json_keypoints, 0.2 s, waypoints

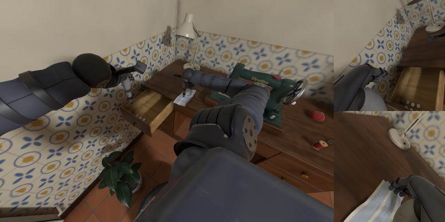R 353 -670 817, 0 0 -100, 26 -97 0, 87, tips 15 -4 124, 21 98 125, 4 98 125, -13 99 122, -28 98 106. L 431 -283 1048, 5 -22 -97, -68 70 -20, 96, tips 15 12 123, 21 -106 124, 4 -106 125, -13 -107 122, -28 -104 102. Camera 95 -64 1348, 37 -53 -76, -82 -58 0
{"right": {"points": [353.2, -669.7, 937.1, 339.0, -618.2, 817.0, 366.8, -721.9, 817.2], "thumb": [15.1, -4.4, 123.8], "index": [20.8, 98.1, 125.3], "middle": [3.7, 97.8, 125.3], "ring": [-12.6, 98.5, 121.6], "little": [-27.6, 97.7, 105.5]}, "left": {"points": [424.7, -256.6, 1164.5, 391.7, -242.6, 1036.1, 470.7, -324.3, 1059.2], "thumb": [15.1, 12.0, 123.1], "index": [21.1, -105.7, 124.2], "middle": [4.0, -106.3, 125.3], "ring": [-12.5, -106.8, 121.6], "little": [-28.2, -104.4, 102.2]}}

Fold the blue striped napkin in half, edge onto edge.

{"right": {"points": [351.9, -683.0, 938.1, 329.8, -634.0, 818.1, 373.4, -732.6, 818.2], "index": [20.8, 98.7, 125.3], "middle": [3.7, 98.0, 125.3], "ring": [-12.5, 98.4, 121.5], "little": [-27.5, 97.8, 105.5]}, "left": {"points": [424.8, -256.5, 1164.7, 391.9, -242.4, 1036.3, 471.0, -324.1, 1059.5]}}
